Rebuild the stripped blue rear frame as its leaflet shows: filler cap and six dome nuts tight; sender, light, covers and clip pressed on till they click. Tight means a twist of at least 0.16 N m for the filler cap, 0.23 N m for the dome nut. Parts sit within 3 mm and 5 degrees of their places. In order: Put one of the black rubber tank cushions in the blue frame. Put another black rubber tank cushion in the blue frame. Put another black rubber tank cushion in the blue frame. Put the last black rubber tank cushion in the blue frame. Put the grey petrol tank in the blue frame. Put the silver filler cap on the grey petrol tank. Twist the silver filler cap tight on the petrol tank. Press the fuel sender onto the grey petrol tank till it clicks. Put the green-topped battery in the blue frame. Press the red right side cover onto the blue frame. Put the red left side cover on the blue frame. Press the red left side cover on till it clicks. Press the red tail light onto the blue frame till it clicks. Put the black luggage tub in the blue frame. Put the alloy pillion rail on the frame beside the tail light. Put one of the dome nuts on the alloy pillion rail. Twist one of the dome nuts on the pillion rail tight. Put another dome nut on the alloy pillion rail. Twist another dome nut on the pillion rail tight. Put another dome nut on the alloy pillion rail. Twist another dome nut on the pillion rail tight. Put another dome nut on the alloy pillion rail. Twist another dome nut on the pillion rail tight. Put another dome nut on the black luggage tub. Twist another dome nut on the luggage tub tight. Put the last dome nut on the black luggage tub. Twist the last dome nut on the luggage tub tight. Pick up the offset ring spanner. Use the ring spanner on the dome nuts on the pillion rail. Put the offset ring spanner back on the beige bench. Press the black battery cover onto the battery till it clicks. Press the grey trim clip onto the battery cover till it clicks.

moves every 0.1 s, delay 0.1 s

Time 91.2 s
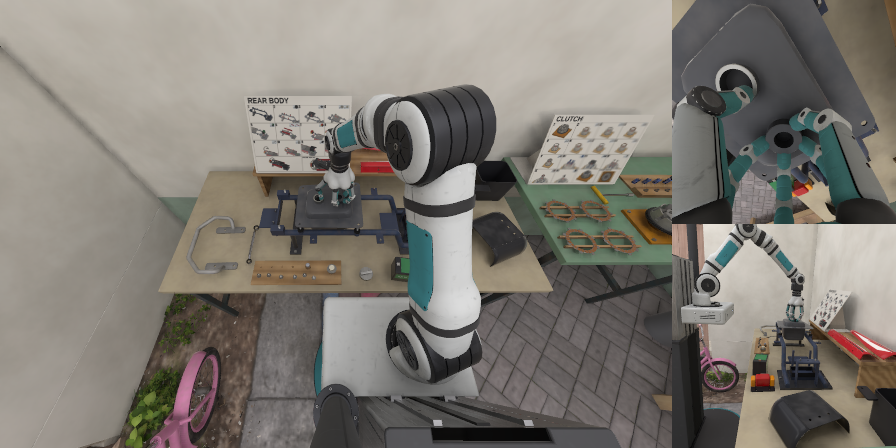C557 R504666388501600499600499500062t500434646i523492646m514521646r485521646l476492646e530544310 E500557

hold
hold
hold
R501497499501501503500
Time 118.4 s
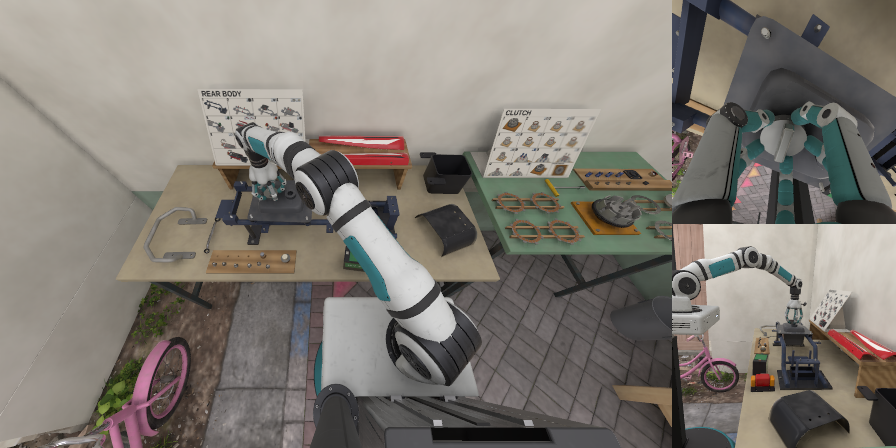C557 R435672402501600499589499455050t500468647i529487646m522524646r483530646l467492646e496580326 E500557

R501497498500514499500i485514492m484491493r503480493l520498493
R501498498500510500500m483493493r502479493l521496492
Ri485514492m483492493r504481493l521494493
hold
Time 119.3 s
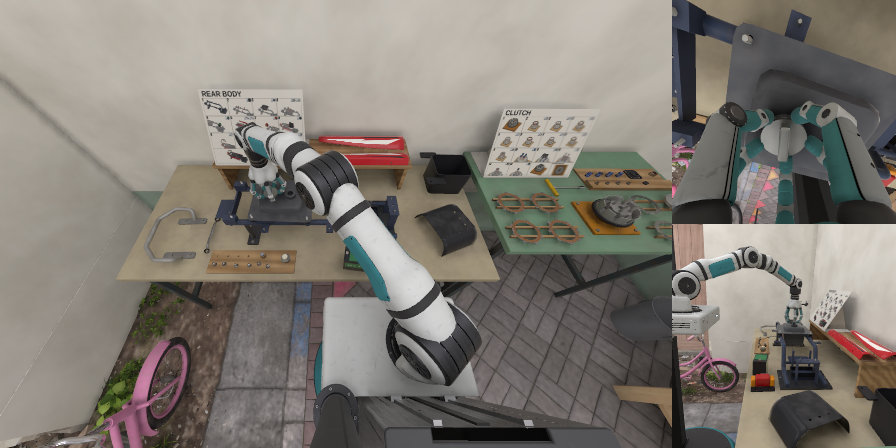C557 R435672402501600498581498441053t500466647i530486647m523525646r482530646l467490646e496580326 E500557

R501498499t500500499i501501500m500501500r499500500l499500500
Rt500499500m500501500r498500500
Rt500495500i505500500m502505500r496504500l496498500
Rt500493500i508500499m502506500r495504500l495497500
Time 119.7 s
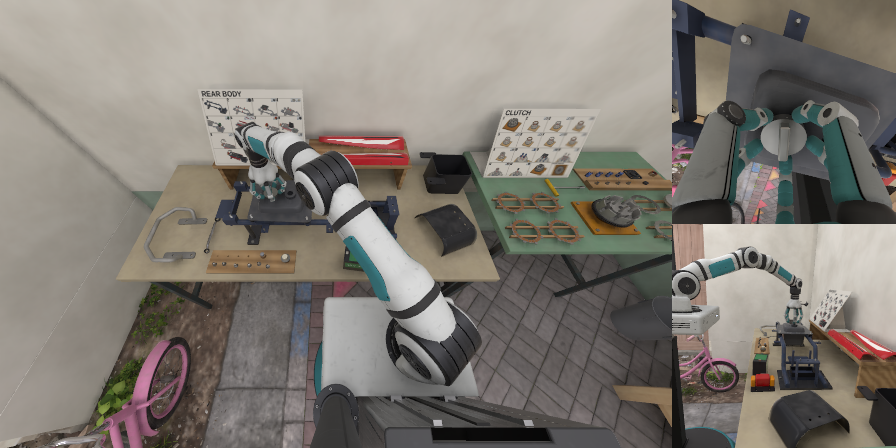C557 R435672402501600498580498440057t500464647i532487647m524527646r480532646l465490647e496580326 E500557

Rt500496500i506500500m501505500r496503500l496498500
Ri503501500m499502500r498500500l499499500
Rr500498500
hold
Rl501500500
hold
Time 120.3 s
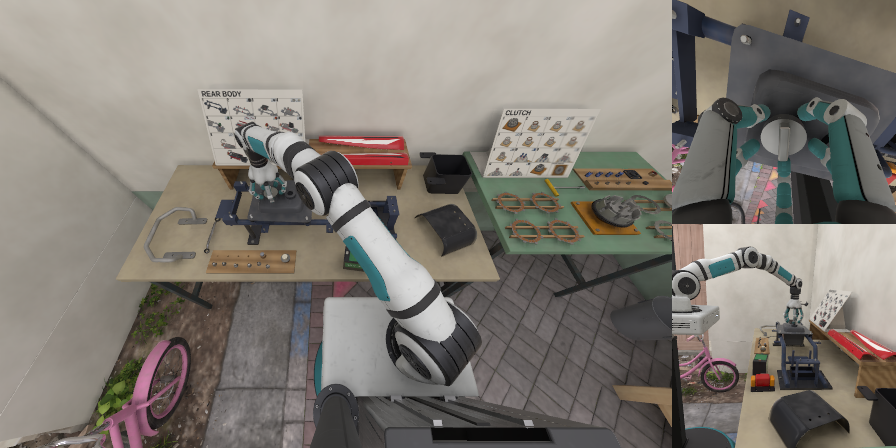C557 R435672402501600498580498440064t500460647i538487646m524532646r476533646l461488647e496580326 E500557

R501496499
R501493499
R501489499
R502483498
R502484498
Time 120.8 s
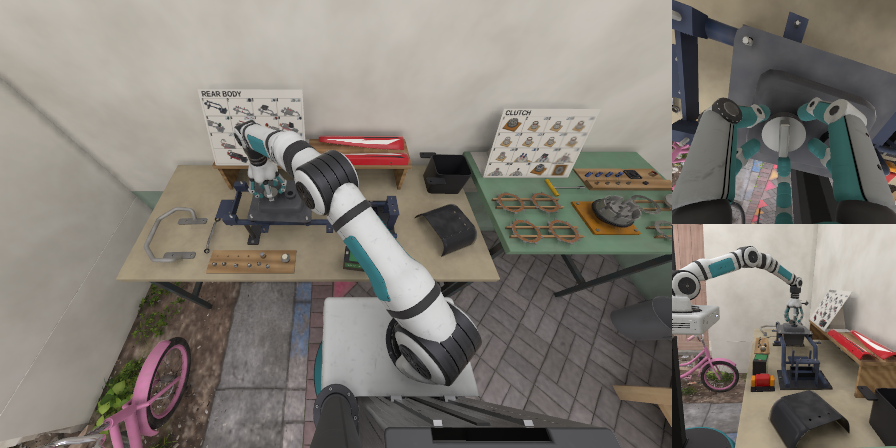C557 R435670402501600498580498440064t500460647i538487646m524532646r477532646l462488647e496579326 E500557

R501491499
hold
R501499499
hold
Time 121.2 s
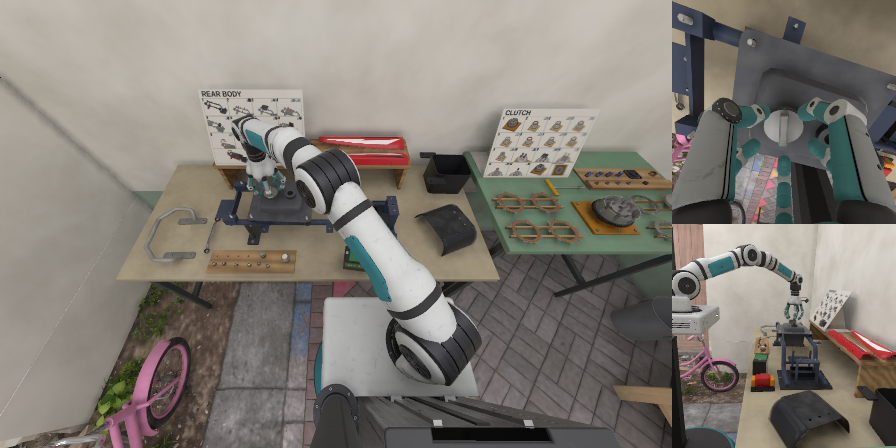C557 R435666402501600498580498440064t500460647i538487646m524532646r477532646l462488647e497578325 E500557

R503494492500497500500t500504500i497501500m498498500r502498500l503501500
R506488480500490500500t500505500i496502500m497497500r502497500l505501500
R509484466501482500500t500505500i496502500r502497500l505501500
R512484453501475501500t500504500i496502500m497497500r502497500l504501500
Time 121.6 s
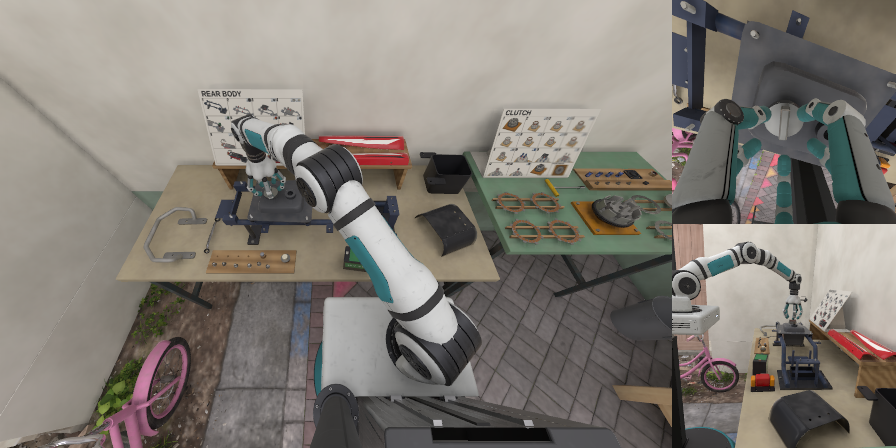C557 R436663396501600499585498448058t500464647i535489646m522530646r478530646l465489647e499568320 E500557

R514488444500470501500t500501500i499500500m500500501r500499500l501500500
R516494438500467500500t500505498i494502498m497495498r503495498l506502498
R516504440500468500500t500501500i499500500m500499500r500500501l501501500
R514514447499472500500m499499500r500500501
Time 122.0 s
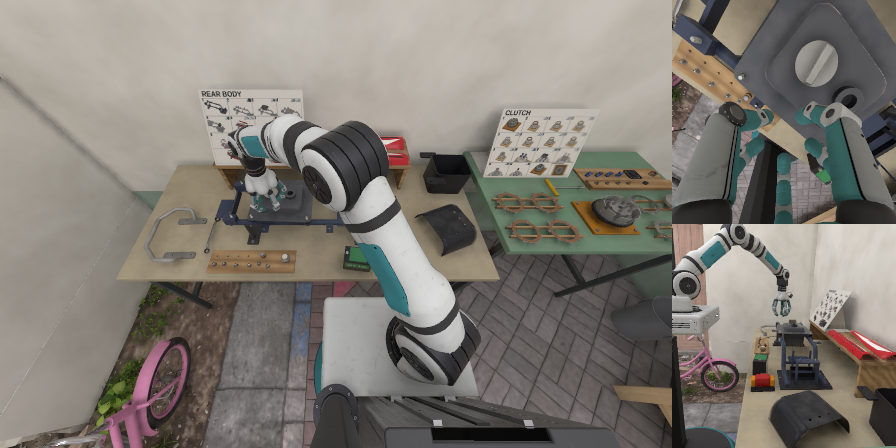C557 R441660376500600500599500484052t500467646i532490646m520528646r479528646l468489646e504553308 E500557

R511528458499477500500t500503499i495501499m497496499r503497499l505502499
R508543470499484500500t500499500i500500501m500500501r501499500l499500500
R506554478500489500500
R505560484500492500500l497499501
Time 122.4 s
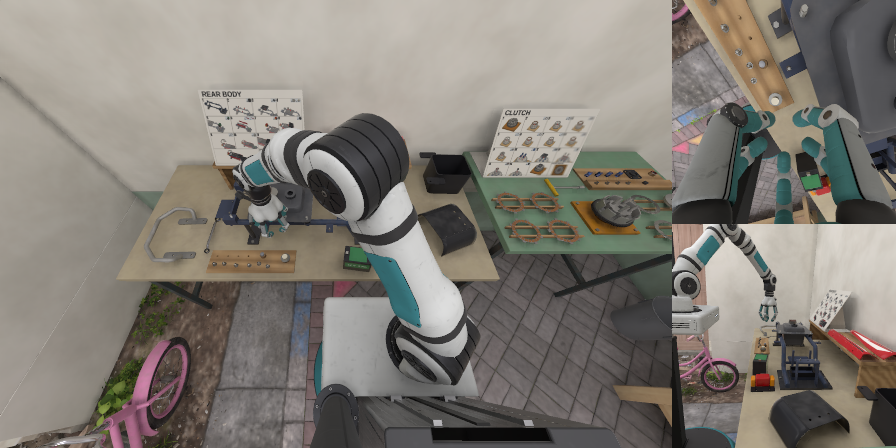C557 R445671358500600500598500519046t500469646i529491646m518525646r481526646l472491646e505548302 E500557

R505558488500494500500
R504553490500495500500i501500500
R503544493
R502533495500498501500
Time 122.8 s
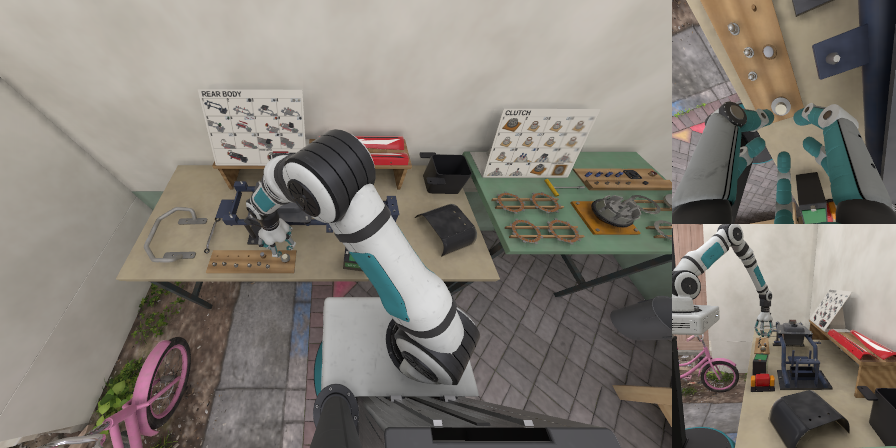C557 R447696352501600500596499529050t500467646i531490647m520527647r481527646l469490647e497557307 E500557

R502523497
R502515499
R501509499
hold
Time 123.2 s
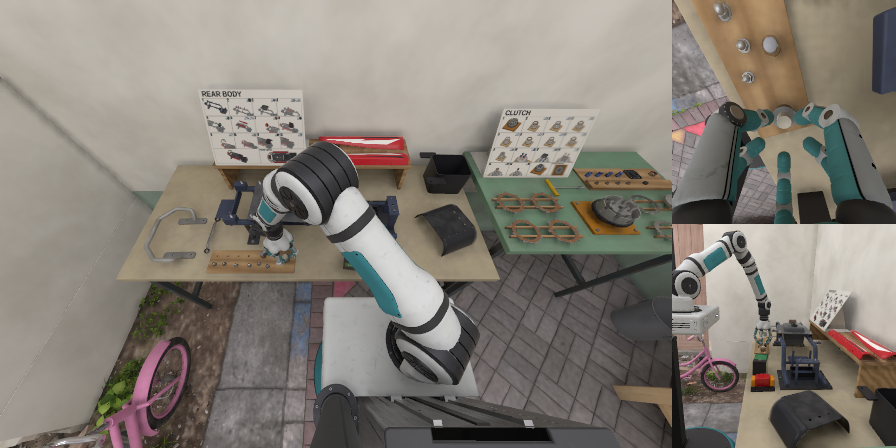C557 R447708351500600500595500531050t500467646i531490647m520527647r481527646l469490647e493564310 E500557

hold
hold
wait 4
R500500500
hold
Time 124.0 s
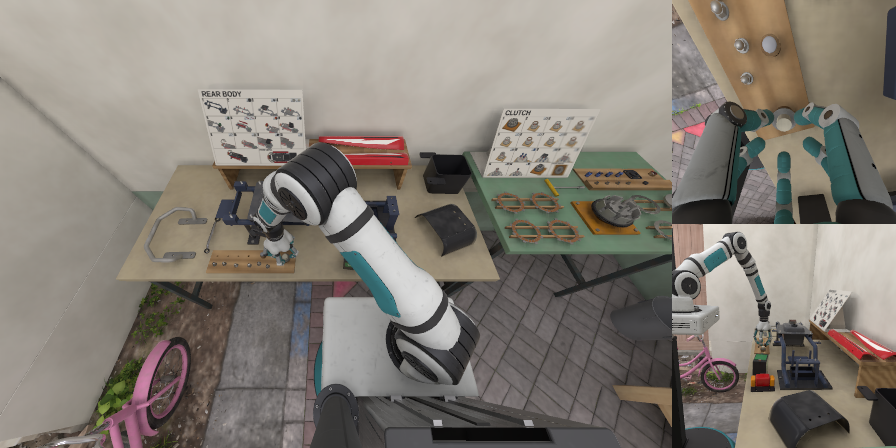C557 R447709351500600500595500530050t500467646i531490647m520527647r481527646l469490647e493564311 E500557

hold
hold
R501504499t500503500i496501500m497497500r502497500l503501500
R500510500t500504500i494502500m497495500r503496500l505501500
R500513500t500504500m496495500l505501500
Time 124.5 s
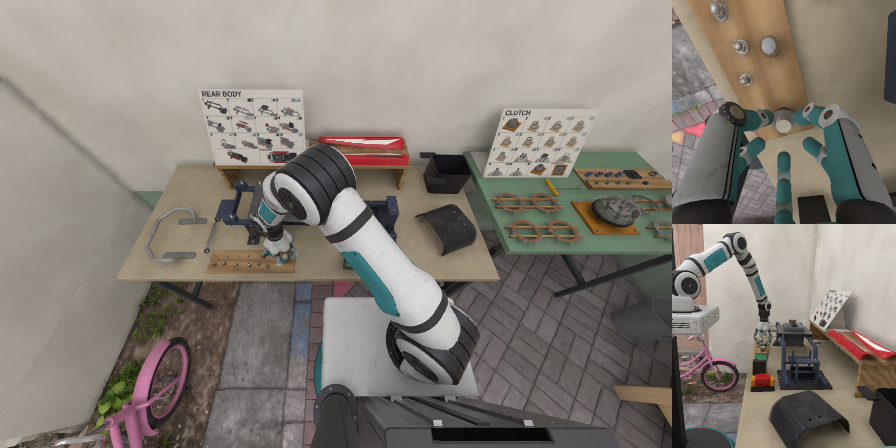C557 R447711351500600500595500530047t500469646i530491647m518525647r481526647l470491647e492566312 E500557

R500511500t500504500i494502499m496495499r503496500l505501500
R501509499t500504500i494502499m496495499r503496500l505502500
R501506499t500504500m497495500r503496500l505502500
R501503499t500504500i496501500m497496500r503496500l505502500
